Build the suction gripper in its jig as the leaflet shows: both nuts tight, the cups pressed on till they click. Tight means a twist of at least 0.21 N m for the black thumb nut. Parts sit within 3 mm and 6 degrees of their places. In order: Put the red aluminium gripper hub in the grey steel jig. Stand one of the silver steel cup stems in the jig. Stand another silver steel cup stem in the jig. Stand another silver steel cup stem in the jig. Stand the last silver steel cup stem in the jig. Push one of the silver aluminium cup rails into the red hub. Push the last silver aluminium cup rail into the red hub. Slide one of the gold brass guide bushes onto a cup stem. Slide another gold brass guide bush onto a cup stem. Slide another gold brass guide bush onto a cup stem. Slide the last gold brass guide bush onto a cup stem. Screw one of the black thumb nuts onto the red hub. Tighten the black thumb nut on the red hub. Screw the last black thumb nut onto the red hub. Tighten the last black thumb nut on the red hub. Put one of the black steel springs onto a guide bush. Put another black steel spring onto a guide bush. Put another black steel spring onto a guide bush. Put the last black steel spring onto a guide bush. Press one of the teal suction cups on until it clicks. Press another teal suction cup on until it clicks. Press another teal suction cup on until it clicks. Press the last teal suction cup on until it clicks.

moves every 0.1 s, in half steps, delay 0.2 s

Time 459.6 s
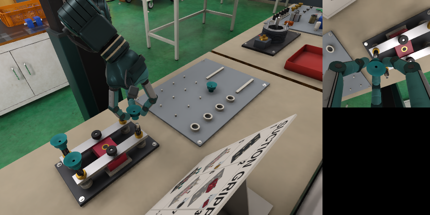C541 R478587354500600500403500523031t500475652i520512652m480512652e447549420

R502516501i496496498m504496499
R502514501t500504499i496495498m504496499
R499514502i496495498m504496499
R500514500i495495498m505495498
R500512500i496495498m505495498
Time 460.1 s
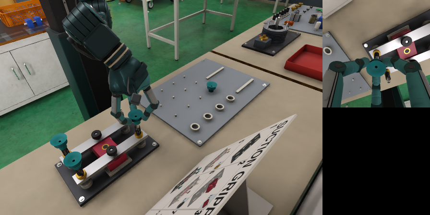C541 R478592354500600500403500523032t500475652i521512652m479512653e447549421

R500506500i496495498m505495498
Ri495495498m505495498
R500500500i495495498m505495498
Ri495495498m505495498
Rt500507497i492493496m508493496
Rt500515494i482487490m518487490
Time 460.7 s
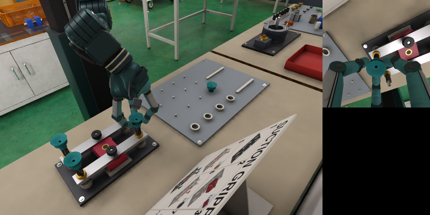C541 R478594354500600500403500523032t500476652i521512653m479512653e447549421

Rt500523488i472481481m528481481
Rt500526486i469480478m531480478
R500502500t500525487i469480479m531480479
R500506500i469480479m531480479
R500512500i469480479m531480479
R500514500i470480479m531481479
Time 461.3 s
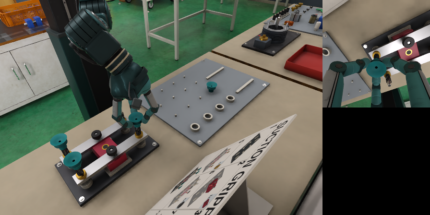C541 R478595354500600500403500523029t500477651i520511652m480512652e447549421

R499518502i470480479m530481479
R499520502i470480479m530481480
R499522502i470480479m530481480
Ri470480479m530481480
R499522502
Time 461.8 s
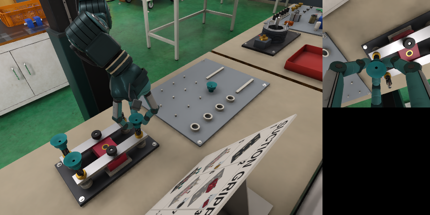C541 R478596354501600499403501523029t500478651i520511651m480511651e447549421

hold
hold
hold
R499512502
R499502502
R500494500
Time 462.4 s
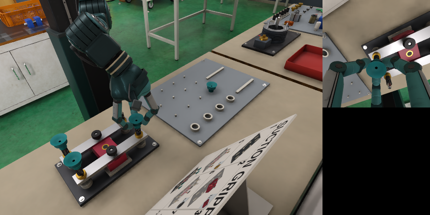C541 R478596354501600499403501523029t500478651i520511651m480511651e447549421

R500488500
hold
R499492502
hold
hold
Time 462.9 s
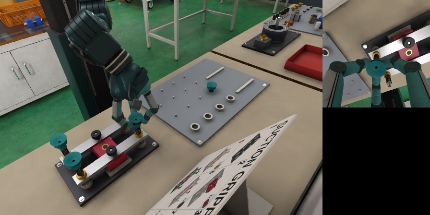C541 R478595354500600500403500523029t500477651i520511652m480512652e447550421

hold
R500502500t500516493i478487488m522487488
R500504500t500504499i494497498m506497498
Rt500499500i501500500m499500500
R500500500t500499500
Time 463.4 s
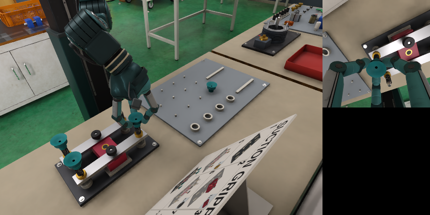C541 R478595354500600500403500523030t500477651i520512652m480512652e447549421

Rt500499499i501501499m499501499
Rt500498499i501501499m499501499
Rt500493500i506504500m494504500
Rt500492501i507504501
R499500502t500495501i505503501
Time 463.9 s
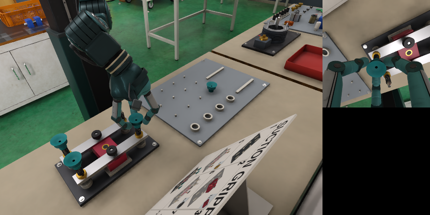C541 R478595354500600500403500523037t500473651i523513652m477513652e447549421

hold
hold
hold
R500490500
R500478500
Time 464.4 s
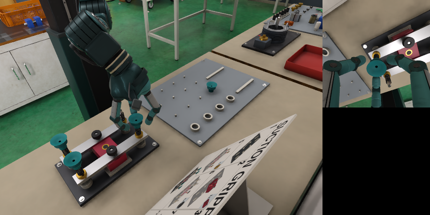C541 R478595354500600500403500523049t500467652i529517653m472516652e447549421

R502458501
R508442507
R527444526
R548460547502498501500
R562492562502494501500
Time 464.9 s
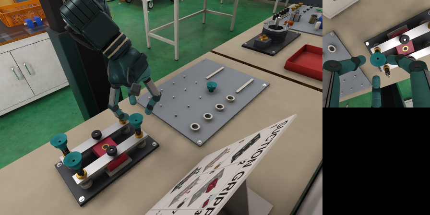C541 R481583356500600500403501523049t500467652i529517653m472516652e448549420

R570520569500494500500
R572530570500496500500
R570532569500494500500
R569532567
R570530569501496498500
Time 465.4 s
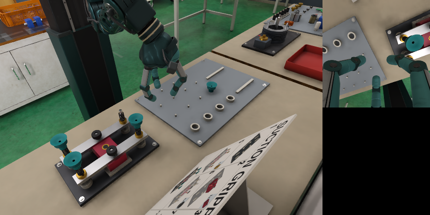C541 R499587375499600500402499518049t500467652i529517653m472516652e452552432

R572530570501494498500
R570532569501494498500
R570532569501494498500
R570532569
R570530569500496500500
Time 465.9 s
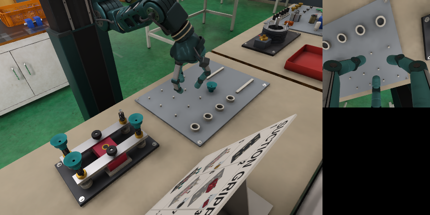C541 R519596394500600500401500513049t500467652i529517653m472516652e454553439

R569530567500494500500
R564528561501494498500
R557524557
R546522547501498498500
R533520534501496498500
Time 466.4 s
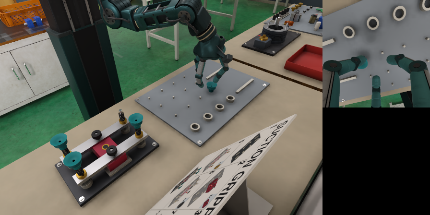C541 R537604412499600500400499509049t500467652i529517653m472516652e461552442

R521516520
R510514509
R503508503
hold
hold
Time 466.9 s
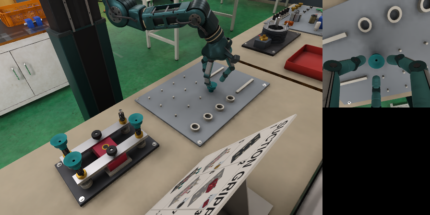C541 R542608417500600500400500507049t500467652i529517653m472516652e464552443

R500508500
R498518499
R498524499
R498528499
R500522500
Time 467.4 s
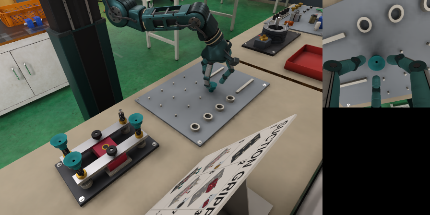C541 R542612417500600500400500507049t500467652i529517653m472516652e463552443

R500514500
hold
hold
hold
Rt500505500i495497500m504497500
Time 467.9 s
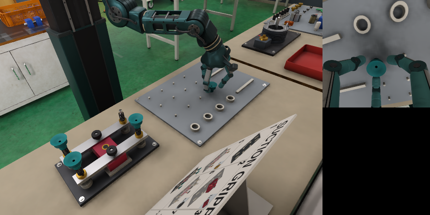C541 R542615417500600500400500507049t500467652i529517653m472516652e464552443

Rt500510500i490494500m509495500
Rt500511500i489494500m510494500
Rt500505500i496498499m504498500
Rt500502499i496498498m504498498
Rt500502498i495497497m505497497
R500496500
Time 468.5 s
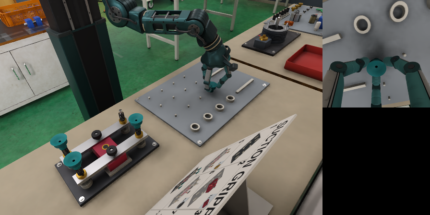C541 R542615417500600500400500507034t500475653i522513653m478513653e463552443

R500484500m504498498
R489474494t500503499
R470466482500502500500i496498498
R447462468500504500500
R428464455500504500500
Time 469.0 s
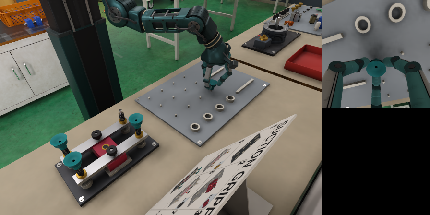C541 R540611416500600500400500507033t500475652i521512652m478512652e461552443

R416468447499504502500
R413472446499504502500
R413472446499504502500
R413474446499504502500
R413474444499504502500
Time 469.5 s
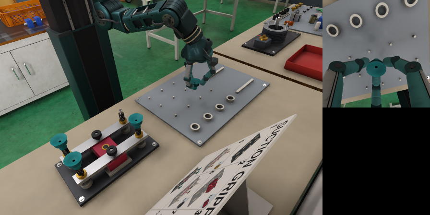C541 R519602403500600500401500511032t500476652i521512652m479512652e449555445

R413474444499506502500
R413474444
R411474443501504503500
R411474443502506501500
R413476444499506502500
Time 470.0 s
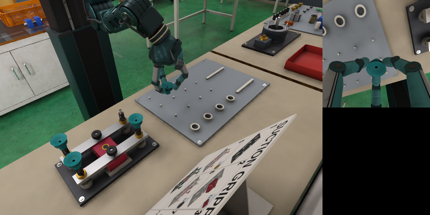C541 R495594388501600500401501515032t500476652i521512652m479512652e444555444

R416476447499504502500m503498499
R422478449499504502500m503498499
R432484457
R444488465499502502500t500502499i498498499m502498499
R460494474t500501499i499498499m501498499
